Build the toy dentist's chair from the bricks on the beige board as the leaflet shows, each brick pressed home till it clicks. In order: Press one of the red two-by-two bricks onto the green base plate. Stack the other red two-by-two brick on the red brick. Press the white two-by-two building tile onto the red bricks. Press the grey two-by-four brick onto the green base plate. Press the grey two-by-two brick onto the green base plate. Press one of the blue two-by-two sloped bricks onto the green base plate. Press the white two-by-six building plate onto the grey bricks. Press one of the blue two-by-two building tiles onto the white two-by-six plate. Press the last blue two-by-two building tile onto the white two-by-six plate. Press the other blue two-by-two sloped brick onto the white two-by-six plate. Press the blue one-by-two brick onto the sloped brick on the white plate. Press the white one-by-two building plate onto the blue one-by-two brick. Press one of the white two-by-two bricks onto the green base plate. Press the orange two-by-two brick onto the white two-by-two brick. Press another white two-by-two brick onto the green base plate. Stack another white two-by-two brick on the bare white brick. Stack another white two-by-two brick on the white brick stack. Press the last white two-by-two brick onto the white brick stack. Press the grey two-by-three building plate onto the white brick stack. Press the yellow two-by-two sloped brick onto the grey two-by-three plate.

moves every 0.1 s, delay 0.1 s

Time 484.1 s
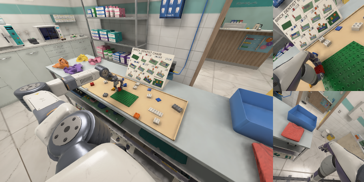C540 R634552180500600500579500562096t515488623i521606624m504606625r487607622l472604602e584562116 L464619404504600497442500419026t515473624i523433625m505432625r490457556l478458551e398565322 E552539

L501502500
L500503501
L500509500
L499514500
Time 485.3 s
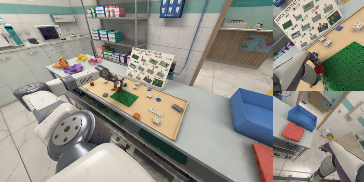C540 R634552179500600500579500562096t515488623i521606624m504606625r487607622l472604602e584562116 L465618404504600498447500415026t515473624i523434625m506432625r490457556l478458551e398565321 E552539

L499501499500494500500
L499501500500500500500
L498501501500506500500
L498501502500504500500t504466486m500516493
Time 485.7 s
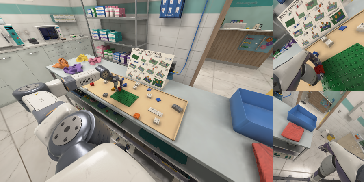C540 R634552180500600500579500562096t515488623i521606624m504606625r487607622l472604602e584562116 L464618404504600498448501415026t515473624i523434625m506432625r490457556l478458551e397565321 E552539

L499501503500499500500
L501501503500495500500
L502501502500496500500
L503501500500501500500
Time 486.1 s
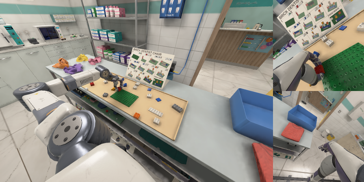C540 R634552180500600500579500562096t515488623i521606624m504606625r487607622l472604602e584562116 L464618405504600498450501413026t515474624i523434625m506432625r490457556l478458551e398565322 E552539

L502501499500506500500
L501501498500504500500
L500501498500499500500
L499501499500497500500
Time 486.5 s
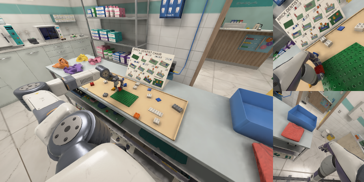C540 R634552179500600500579500562096t515488623i521606624m504606625r487607622l472604602e584562116 L465618405504600498447501415026t515474624i523434625m506432625r490457556l478458551e398565321 E552539

L498503500
L498508500
L498514500
L498515499499500500500
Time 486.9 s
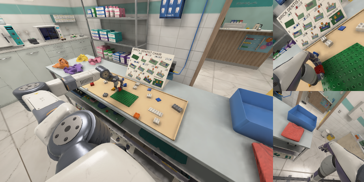C539 R634552180500600500579500562096t515488623i521606624m504606625r487607622l472604602e584562116 L465619405505600499449502414025t515473624i523434625m506432624r490457556l478458551e398565322 E552539

hold
L498514500
Lt504465486i498519494m499517494
hold
L498511500
L499505500500500500500
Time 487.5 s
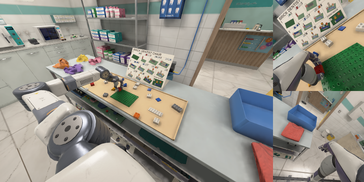C539 R634553180500600500579500562096t515488623i521606624m504606625r487607622l472604602e584562117 L465619405505600499449502414025t515473624i524433625m506432624r490457556l478458551e398565322 E552539

L500501500e500504499
L500499500499500500500
L500497500498500500500
L500495500
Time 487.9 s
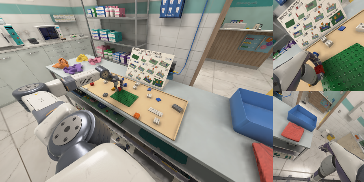C540 R634552179500600500579500562096t515488623i521606624m504606625r487607622l472604602e584562116 L465618404505600498449501414026t515473624i524433626m506432625r490457556l478458551e398565321 E552539

hold
Lt504466486
hold
Lt503467487i497518494m500516494
hold
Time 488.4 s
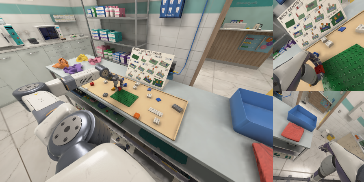C540 R634552179500600500579500562096t515488623i521606624m504606625r487607622l472604602e584562116 L465617404505600497449500414026t515473624i523433625m507432625r490457556l478458551e398565321 E552539

hold
L501501501499499500500
L501503501498498500500
L500504502499497500500
L499503502500497500500
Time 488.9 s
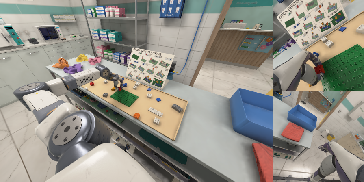C540 R634552179500600500579500562096t515488623i521606624m504606625r487607622l472604602e584562116 L465618405505600496451499413026t515473624i523433625m507432625r490457556l478458551e398565322 E552539

L499502502500501500500
L499501501500505500500
L498501501
L498501500500499500500
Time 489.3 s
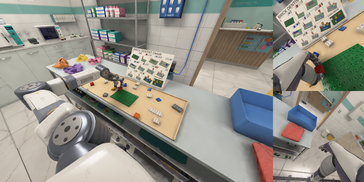C540 R634552179500600500579500562096t515488623i521606624m504606625r487607622l472604602e584562116 L465618405505600496448499415026t515473624i523433625m507432625r490457556l478458551e398565322 E552539

L498501499500495500500
L499501498500495500500
L500501498500501500500
L501501498500506500500
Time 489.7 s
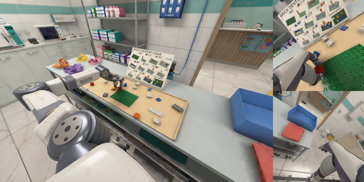C540 R634552179500600500579500562096t515488623i521606624m504606625r487607622l472604602e584562116 L464618405505600496450500413026t515473624i523433625m507432625r490457556l478458551e398565321 E552539

L502501500500504500500
L502501501500499500500
L501501501499497500500
L499502501
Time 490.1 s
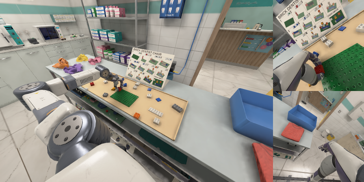C540 R634552179500600500579500562096t515488623i521606624m504606625r487607622l472604602e584562116 L465618405505600496450499414026t515473624i523433625m507432625r490457556l478458551e398564322 E552539

L499508500
L498514499
L498514499
hold
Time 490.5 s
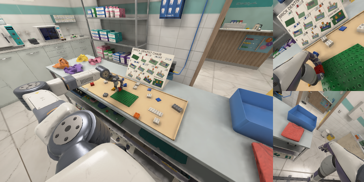C539 R634552180500600501579500562096t515488623i521606624m504606625r487607622l472604602e584562117 L465619406506600497450501413025t515473624i523433625m507432624r490457556l478458551e398564323 E552539

Lt504466486i498519494m499516494
hold
hold
L498506500
L498501500e500504499
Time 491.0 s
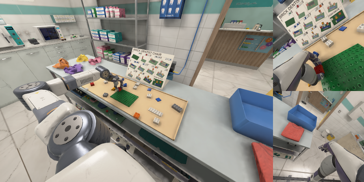C539 R634552180500600500579500562096t515488623i521606624m504606625r487607622l472604602e584562116 L465619405506600497450500413025t515473624i523433625m506432625r490457556l478458551e398564323 E552539

L500500500499501500500
L501500499
L501501498500498499500
L499501499500497500500
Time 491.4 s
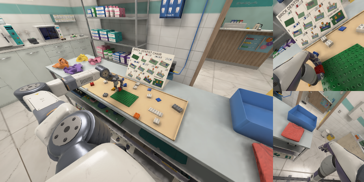C540 R634552180500600500579500562096t515488623i521606624m504606625r487607622l472604602e584562116 L465619404506600496450500413026t516473624i524433626m506432625r490457556l478458551e398565321 E552539

L498501500500501500500
L498501501500506500500
L498501503500504500500
L499501504500499500500
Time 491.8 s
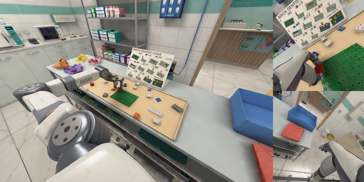C540 R634552180500600500579500562096t515488623i521606624m504606625r487607622l472604602e584562116 L464619405506600496447500415026t516473624i524433626m506432625r490457556l478458551e398565321 E552539

L501501503500495500500
L502501502500495500500
L503501500500501500500
L503501499500506500500t503467487
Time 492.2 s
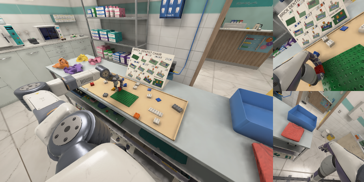C540 R634552179500600500579500562096t515488623i521606624m504606625r487607622l472604602e584562116 L465619405506600496449500414026t516473624i523433626m506432625r490457556l478458551e398565322 E552539

L502501498500504500500
L500501498500499500500
L499502499
L498503500
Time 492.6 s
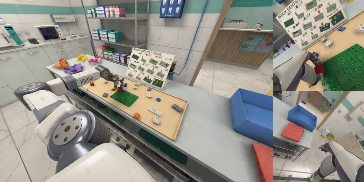C540 R634552179500600500579500562096t515488623i521606624m504606625r487607622l472604602e584562116 L465619405506600496449500414026t515473624i523433626m506432625r490457556l478458551e398565322 E552539

L497509500
L497514499
L497515499
hold
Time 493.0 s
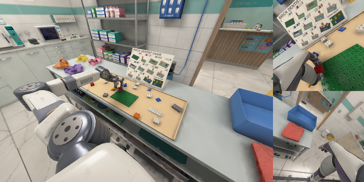C539 R634553180500600500579500562096t515488623i521606624m504606625r487607622l472604602e584562117 L465619406507600498449502414025t515473624i524433626m506432624r490457556l478458551e398565323 E552539

Lt504466486
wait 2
L498508500499500500500
L500503500500500500500
L500500500499500500500
L500497500
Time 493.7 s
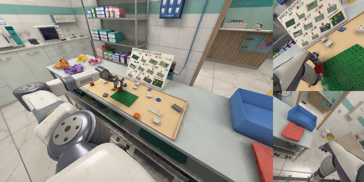C540 R634552180500600500579500562096t515488623i521606624m504606625r487607622l472604602e584562116 L465619405507600498449502414025t515473624i524433626m506432625r490457556l478458551e398565321 E552539

L500496500
L500495500499500499500
hold
hold
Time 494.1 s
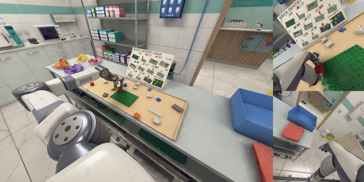C540 R634552179500600500579500562096t515488623i521606624m504606625r487607622l472604602e584562116 L465617404508600496449500414026t516473624i524433626m506432625r490457556l478458551e398564321 E552539

Lt503467487i498518494
hold
hold
L500502500499501500500
L500504501
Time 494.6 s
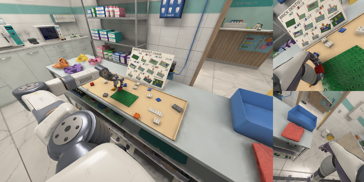C540 R634552179500600500579500562096t515488623i521606624m504606625r487607622l472604602e584562116 L465617404508600495449500414026t515473624i524433626m506432625r490457556l478458551e398564321 E552539

L500504501499498500500
L500503501499497500500
L499502501500501500500e501504501
L498501501500506500500
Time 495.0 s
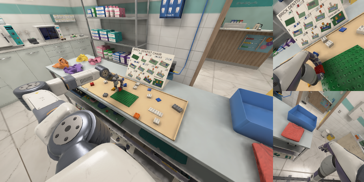C540 R634552179500600500579500562096t515488623i521606624m504606625r487607622l472604602e584562116 L465619405508600494450499413026t515473624i524433626m506432625r490457556l478458551e398564322 E552539

L498501501500504500500
L498501500500498500500
L499501499500495500500
L499501498500496500500
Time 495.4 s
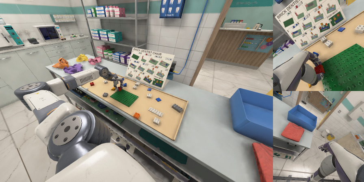C540 R634552179500600500579500562096t515488623i521606624m504606625r487607622l472604602e584562116 L464618405508600495448499414026t515473624i524433626m506432625r490457556l478458551e398565321 E552539

L500501498500501500500
L501501499500506500500
L502501500500504500500
L502501501500499500500
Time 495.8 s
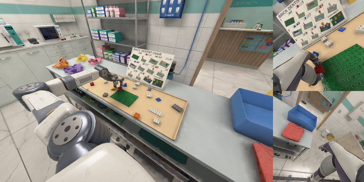C540 R634552179500600500579500562096t515488623i521606624m504606625r487607622l472604602e584562116 L465618404508600495446500416026t515473624i524433626m506432625r490457556l478458551e398565322 E552539

hold
L499503501t504468488
L499508500
L498514500
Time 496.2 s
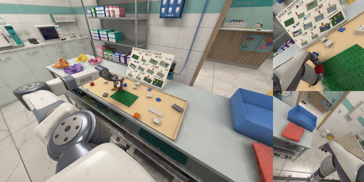C540 R634552180500600500579500562096t515488623i521606624m504606625r487607622l472604602e584562116 L465618405508600495448500415026t516473624i524433626m506432625r490457556l478458551e398564322 E552539

L498514499
Lt503467487
Lt503465486i497519494m499516494
hold
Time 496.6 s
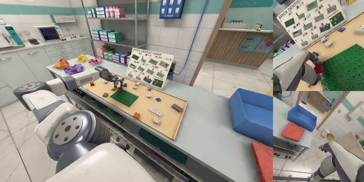C539 R634552180500600500579500562096t515488623i521606624m504606625r487607622l472604602e584562117 L465619405509600496448501415025t516473624i524434625m506433624r490457556l478458551e398564322 E552539

hold
L497506500
L498501500
L499500500498500500500
L500500500499500499500
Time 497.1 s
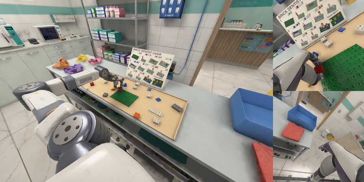C540 R634552179500600500579500562096t515488623i521606624m504606625r487607622l472604602e584562116 L465618404508600495448500415025t516473624i523433626m506432624r490457556l478458551e398564321 E552539

L500501499500498499500
L499501499500497499500
L498501500500501500500
L498501501500506500500
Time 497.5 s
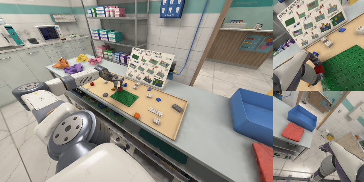C540 R634552180500600500579500562096t515488623i521606624m504606625r487607622l472604602e584562116 L465618404509599495449500414025t516473624i523433626m506432625r490457556l478458551e397564321 E552539

L499501502500504500500
L499501503500499500500t503466486
L501501502500495500500
L502501502500495500500
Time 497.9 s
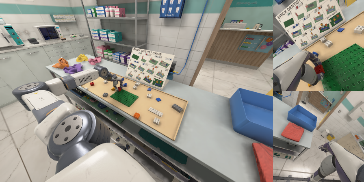C540 R634552180500600500579500562096t515488623i521606624m504606625r487607622l472604602e584562116 L464618405509599495447500415026t516473624i523433626m506432625r490457556l478458551e398564321 E552539

L502501501500501500500e501503501
L502501500500506500500
L501501498500504500500
L500501498500499500500
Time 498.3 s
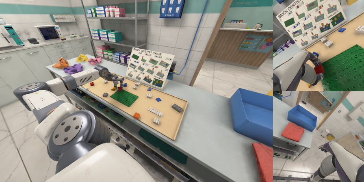C540 R634552179500600500579500562096t515488623i521606624m504606625r487607622l472604602e584562116 L465618405509599495446500416026t516473624i523433626m506432625r490457556l478458551e398565322 E552539

L499502499
L499503500
L498509500
L498514499
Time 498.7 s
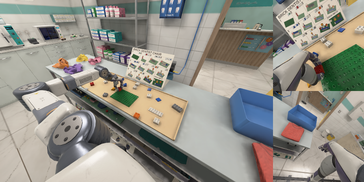C540 R634552180500600500579500562096t515488623i521606624m504606625r487607622l472604602e584562116 L465619405509599495447501415025t515473624i523433626m506432624r490457556l478458551e398565322 E552539

L497515499
hold
hold
hold
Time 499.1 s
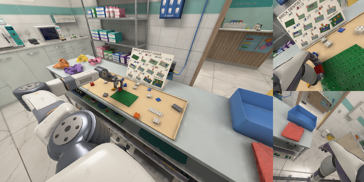C539 R634552180500600500579500562096t515488623i521606624m504606625r487607622l472604602e584562117 L465619405510599496447502415025t515473624i523433626m506432624r490457556l478458551e398565322 E552539

hold
L499508500499500500500
L500503500500500500500
L500500500499500500500
L500497500
L500496501
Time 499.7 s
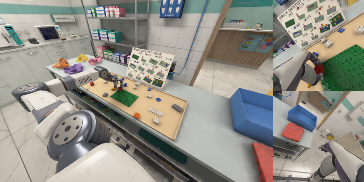C540 R634552179500600500579500562096t515488623i521606624m504606625r487607622l472604602e584562116 L465618404510599496447501415025t515473624i523433626m506432625r490457556l478458551e398564321 E552539

L501495500499500499500
hold
Lt503467487i498518494
hold
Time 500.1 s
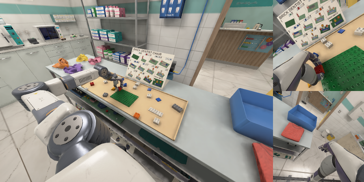C540 R634552179500600500579500562096t515488623i521606624m504606625r487607622l472604602e584562116 L465617404511599494447501415026t515473624i523433626m506432625r490457556l478458551e398564321 E552539

hold
L499502500
L499504500499500501500
L500505501499498501500
L501503502499497500500
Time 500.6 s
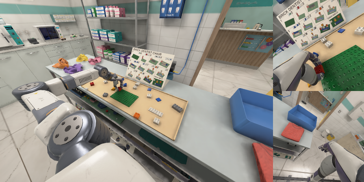C540 R634552179500600500579500562096t515488623i521606624m504606625r487607622l472604602e584562116 L465618405510599494448500415026t515473624i523433626m506432625r490457556l478458551e398564322 E552539

L500502501500501500500
L498501501500506500500
L497501500500504500500
L497501500500499500500
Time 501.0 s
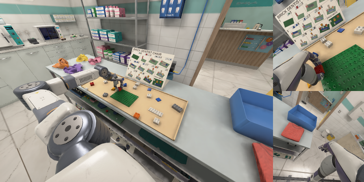C540 R634552179500600500579500562096t515488623i521606624m504606625r487607622l472604602e584562116 L465618405510599493445500417026t515473624i523433626m506432625r490457556l478458551e398564322 E552539

L498501499500495500500
L499501498500495500500e498503496
L501501498500501500500
L502501499500506500500
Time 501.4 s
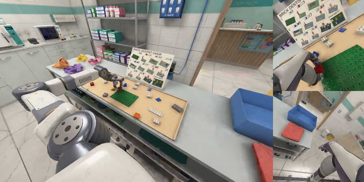C540 R634552180500600500579500562096t515488623i521606624m504606625r487607622l472604602e584562116 L464619404510599494448500414026t515473624i523433626m506432625r490457556l478458551e398565321 E552539

L502501500500504500500
L502501500500499500500
L501501501
L500503501
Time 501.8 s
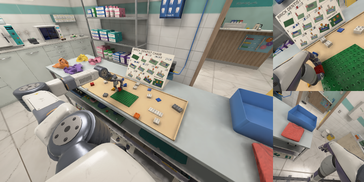C540 R634552180500600500579500562096t515488623i521606624m504606625r487607622l472604602e584562116 L465619404510599494447500415026t515473624i523433626m506432625r490457556l478458551e398565321 E552539

L499508501
L499514500
L498514500
L498514500
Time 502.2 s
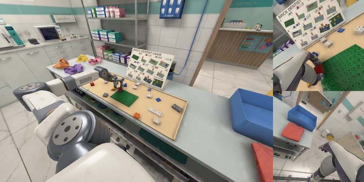C539 R634553180500600501579500562096t515488623i521606624m504606625r487607622l472604602e584562117 L465619406511599495447502415025t516473624i523433626m506433624r490457556l478458551e398565323 E552539

Lt503466486i498519493
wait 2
L498506500t503465485
L499500500
L500500500499501500500
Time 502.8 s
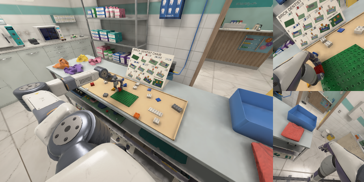C540 R634553180500600500579500562096t515488623i521606624m504606625r487607622l472604602e584562116 L465619405510599495447501415025t516473624i523433625m506432624r490457556l478458551e398565322 E552539

L501500500500501499500
L501501499500499499500
L500501499500497499500
L499501500500501500500
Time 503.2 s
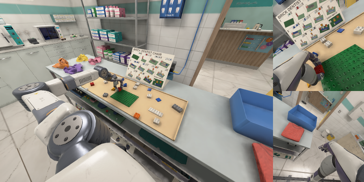C540 R634552180500600500579500562096t515488623i521606624m504606625r487607622l472604602e584562116 L465619404511599494447501415025t515473624i523433625m506432624r490457556l478458551e398565321 E552539

L497501501500506500500
L498501502500504500500
L499501503500499500500
L501501503500495500500
